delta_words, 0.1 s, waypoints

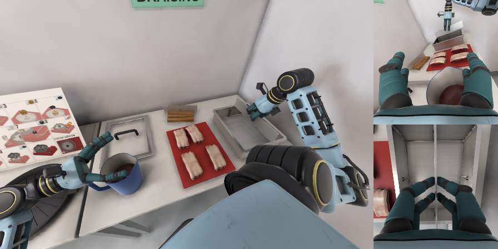R 309 390 434, -10 94 33, 95 -1 31, 0, tips 19 -6 130, 19 7 131, -19 6 131, -19 -6 130. L -225 349 202, 82 5 57, 51 39 -77, 112, tips 19 66 131, 19 -66 131, -19 -66 131, -19 66 131. Base. Camera 534, 0 72 69, 100 0 0

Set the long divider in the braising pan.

R left 4 down 11 away 12 tipnear 2 tipright 1 open 1t500522486i500468477m500468477r500531478 L down 1 tipaway 0r500504499 B500500500
